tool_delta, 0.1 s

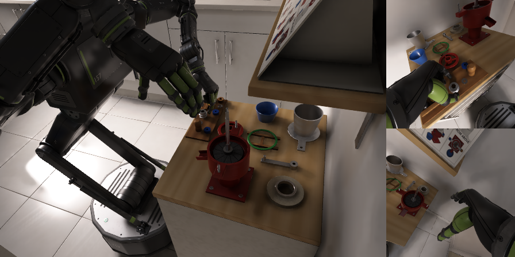R -76 293 405, 0 100 0, 93 0 -37, 96, tips 15 -12 123, 21 106 124, 4 106 125, -13 107 122, -28 104 102. L -27 639 802, -22 93 -30, -81 0 59, 28, tips 15 -17 124, 15 -76 125, 6 -43 74, -10 -40 66, -22 -39 60. Base. Camera 686, -7 68 73, 99 10 0

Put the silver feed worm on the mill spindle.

R500500500500500500500 L495499514500500500501t499501500i500500500m500500500r500500500l500500500 B500500500
